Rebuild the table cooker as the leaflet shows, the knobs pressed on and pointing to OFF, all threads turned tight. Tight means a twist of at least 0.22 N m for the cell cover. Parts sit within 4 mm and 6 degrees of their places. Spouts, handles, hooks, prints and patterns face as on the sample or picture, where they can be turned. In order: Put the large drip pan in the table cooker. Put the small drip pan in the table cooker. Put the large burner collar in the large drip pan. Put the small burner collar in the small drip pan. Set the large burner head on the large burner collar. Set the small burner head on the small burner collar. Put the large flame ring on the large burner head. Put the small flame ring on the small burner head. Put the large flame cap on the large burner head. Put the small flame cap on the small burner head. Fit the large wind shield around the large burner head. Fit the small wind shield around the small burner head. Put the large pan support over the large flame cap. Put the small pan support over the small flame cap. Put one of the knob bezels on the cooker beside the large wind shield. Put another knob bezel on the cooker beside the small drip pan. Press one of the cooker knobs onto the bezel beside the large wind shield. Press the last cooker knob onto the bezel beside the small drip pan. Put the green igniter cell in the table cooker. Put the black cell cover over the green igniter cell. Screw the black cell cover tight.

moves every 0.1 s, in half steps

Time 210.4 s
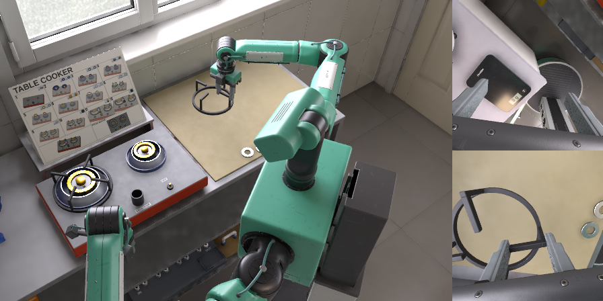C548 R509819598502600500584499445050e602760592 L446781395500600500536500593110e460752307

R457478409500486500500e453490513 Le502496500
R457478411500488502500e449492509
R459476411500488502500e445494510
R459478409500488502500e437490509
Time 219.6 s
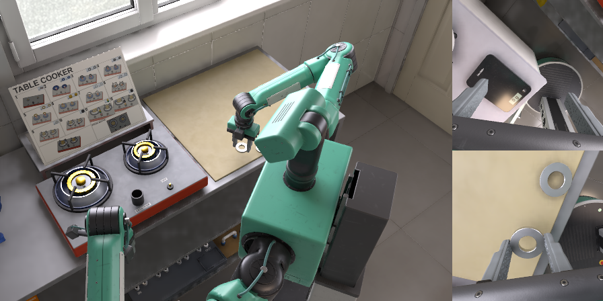C548 R526844556500600500590500457046e608762590 L446781395500600500536500593110e460752307

R421466441e386508535
R422468436e376502526
R424470436
R424470436
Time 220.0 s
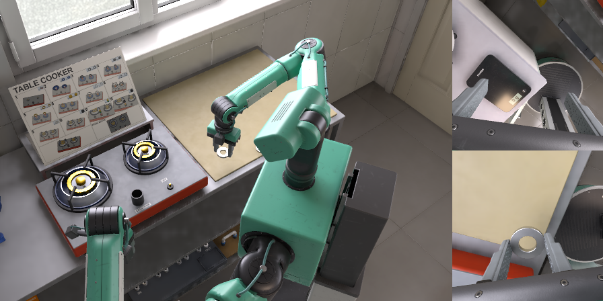C548 R508838542501600500590499457046e582763596 L445782395501600500536500593110e460752307

R424472434
R422476435
R420478435e374494484
R418478435500500502500e377490475
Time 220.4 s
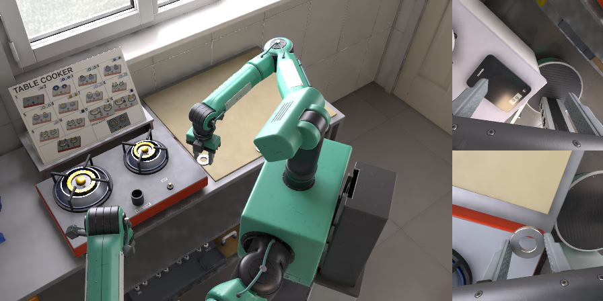C548 R490833528501600499590499457046e554762595 L446782395500600500536500593110e460752307

R420480435e382494467
R422480436e389492461
R420480437
R420480437
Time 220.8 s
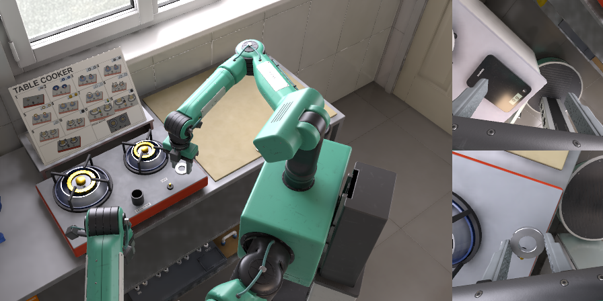C548 R472829513500600500590499457046e530760586 L446782395500600500536500593110e460752307

R420480437
R420482437
R418484437
R418488437
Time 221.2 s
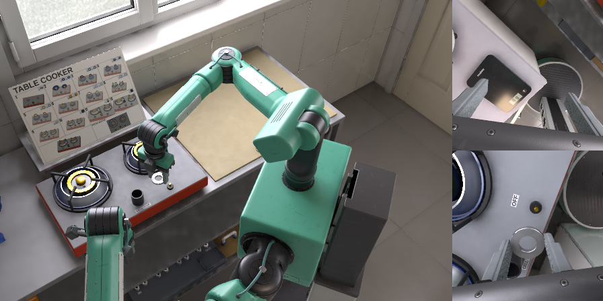C548 R454825499501600499590499457046e510760574 L445782395500600500536500593110e460752307

R420494437
R420498437
R418500435
R418504437e438500418
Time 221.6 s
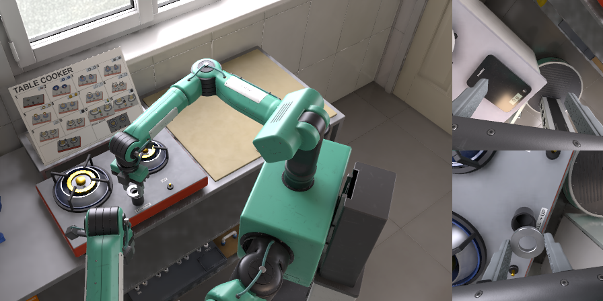C548 R435825484501600499590499457046e494761557 L445782395500600500536500593110e460752307

R420512439
R423520442
R437534453
R451542467
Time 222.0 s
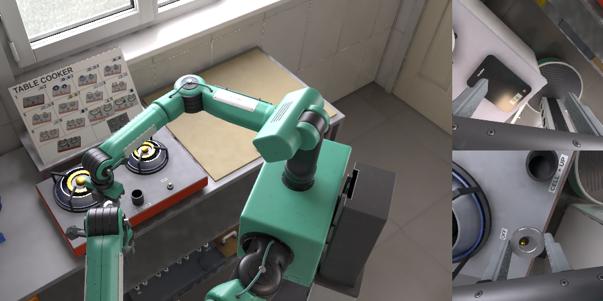C548 R420829472501600499590499457046e483763539 L445782395501600500536500593110e460751307

R471536482
R489524492
R498510498
hold
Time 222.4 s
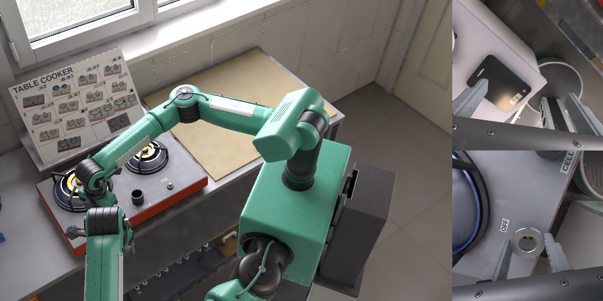C548 R414836468500600499590500457046e481766534 L445782395501600500536500593110e460751307

hold
hold
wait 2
R505500503
hold
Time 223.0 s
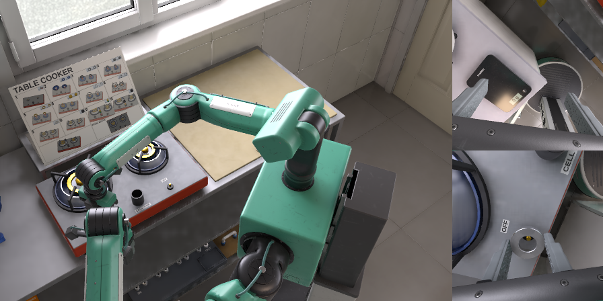C548 R415836468500600499590500457046e481766534 L445782395501600500536500593110e460751307

R502498502
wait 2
R504502499
R506508499
R504520499
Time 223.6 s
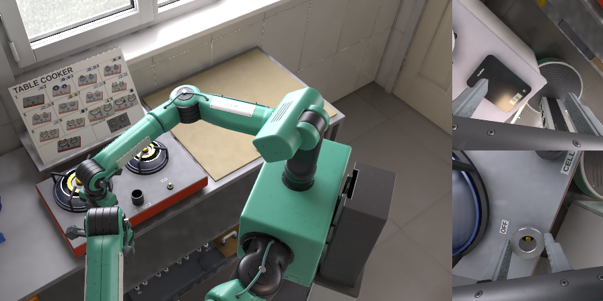C548 R415837468500600499590500457046e481767534 L445782395501600500536500593110e460751307

R502530502
R502528502
R502518500500500500514
R502508500
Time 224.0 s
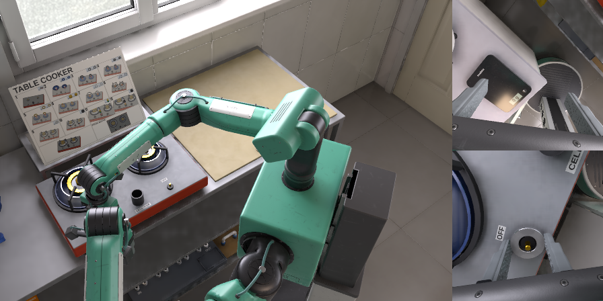C548 R415843468500600499590499457048e481770533 L445782395501600500536500593110e460751307

R502502502
hold
hold
hold
R504478501
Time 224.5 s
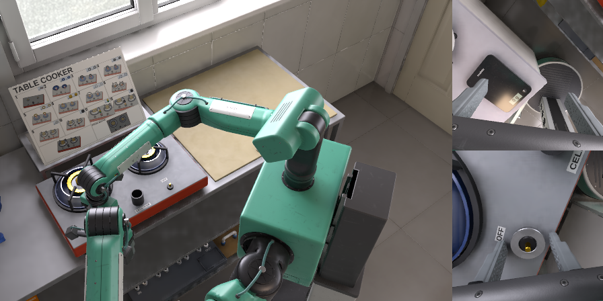C548 R415843468500600499590499457060e481771533 L445782395501600500536500593110e460751307

R507456503
R516438512
R529430522500500500504
R552438537
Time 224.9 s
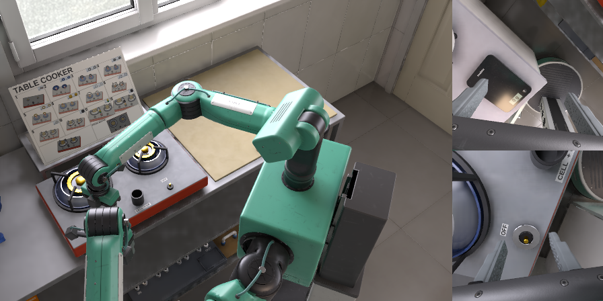C548 R418831470500600500590500457062e483764538 L445782395501600500536500593110e460751307

R572454552
R584474563
R588488564
R590496564
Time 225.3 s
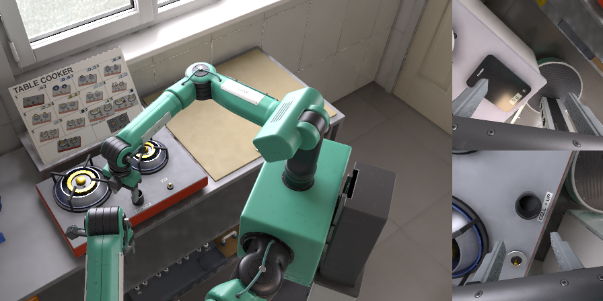C548 R434825483500600500590500457064e493760556 L446782395501600500536500593110e460751307

R590500566
R590502566
R590504566
R588508566
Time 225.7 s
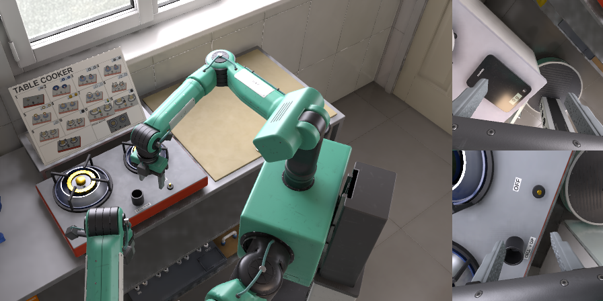C548 R454825497500600500590500457064e509760573 L446782395501600500536500593110e461752307

R588514566e584502563
R588518566e587500556
R589518568
R586518566
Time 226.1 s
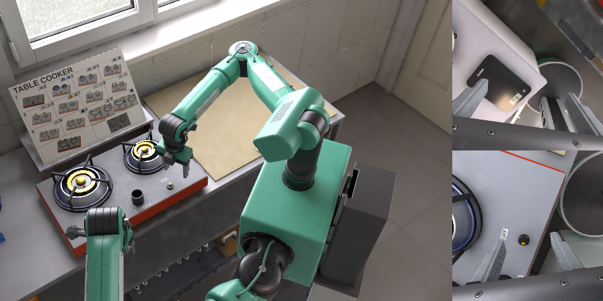C548 R472828512500600499590500457064e529760586 L446782395501600500536500593110e461752307

R586518566
R586518566
R584518567
R585518569
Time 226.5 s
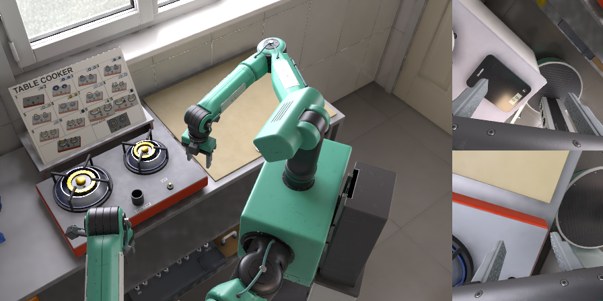C548 R491832527500600499590500457064e555762595 L446782395501600500536500593110e460752307

R582518567
R582520567
R582522567
R582522565
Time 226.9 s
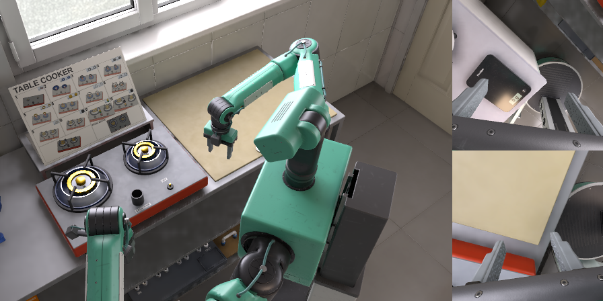C548 R509837543500600500590500457064e584763596 L446782395501600500536500593110e460752307

R582522565
R582522565
R584524565
R585522556500500500500e609488454 Le498500500
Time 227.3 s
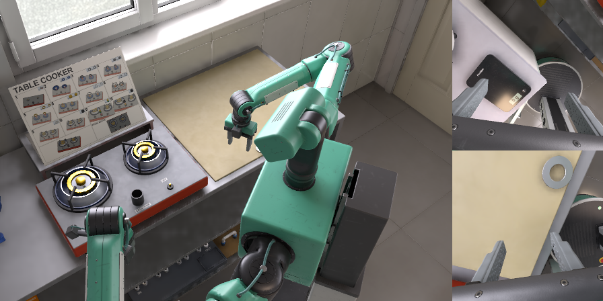C548 R527842557500600500590500457064e611761589 L446782395501600500536500593110e460752307

R588524552e604490449
R582526539
R570526526
R548520513
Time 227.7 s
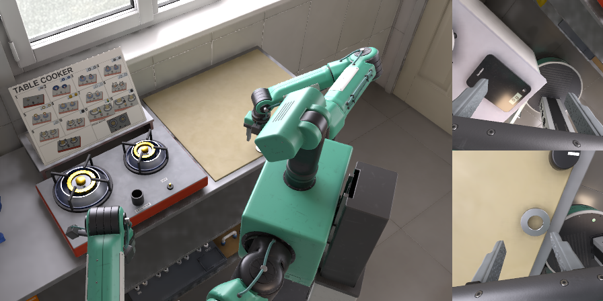C548 R545848567500600500590500457064e631758578 L446781395500600500536500593110e460752307

R527514506
R512506502
hold
hold
